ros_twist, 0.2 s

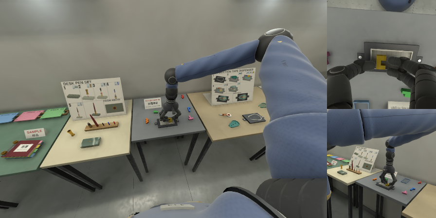R 679 -195 807, 0 0 -100, 5 100 0, 27, tips 0 -26 159, 15 24 160, -15 24 160. Camera 138 -24 1445, 71 -16 -68, -22 -98 0

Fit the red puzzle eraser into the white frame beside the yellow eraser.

twist: {linear: {x: 0.066, y: -0.047, z: 0.077}, angular: {x: 0.01, y: 0.01, z: 0.13}}
gripper: {position: 0.037}
thumb: {thumb_x: 0.000, thumb_y: 0.000, thumb_z: 0.000}
index: {index_x: 0.000, index_y: 0.000, index_z: 0.000}
middle: {middle_x: 0.000, middle_y: 0.000, middle_z: 0.000}
